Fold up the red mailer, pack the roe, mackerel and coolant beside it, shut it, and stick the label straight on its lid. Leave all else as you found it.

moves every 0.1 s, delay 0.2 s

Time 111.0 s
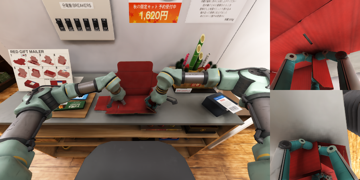C542 R529621341486599501416489446019t500484630i488498623m481514632e600549311 L476623360509594533401511496003t500510631i502492631m491495632e406572314 E500542

R502503497499500498500t500509495i497495496m513489492
R501503495499502491500t500502499i499499499m503497499
R500503494499503486500t500499500i501500500m499500500
R499502495499503487500t500497500i502501501m498501500
R498500498t500495500i505503502m497501499
R497498501500501496500t500494501i510506505m496501500
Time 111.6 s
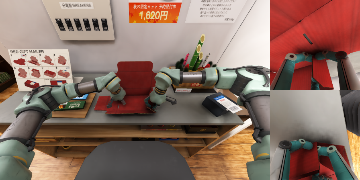C542 R529621340495600500415496448021t500484629i486497621m480515633e594546314 L476623360509594533401511496003t500510631i502492631m491495632e406572314 E500542

R496497502t500487503i530516510m487504508
R496497504t500485508i545522515m481507515
R495497504t500475515i561531518m469513513
R495497503t500478513i563532510m469514506
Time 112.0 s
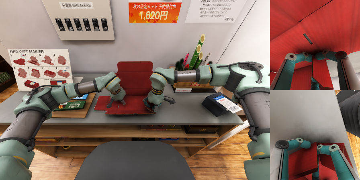C542 R529621340500600500414500449027t500474632i501504626m471519637e591545315 L476623360509594533401511497002t500510631i502493631m491495632e406572314 E500542

R495500503t500486508i551527501m467515502
R495502504i535519495
R495500505i515509497m487506498
R495497505t500498500i501502502m495503499
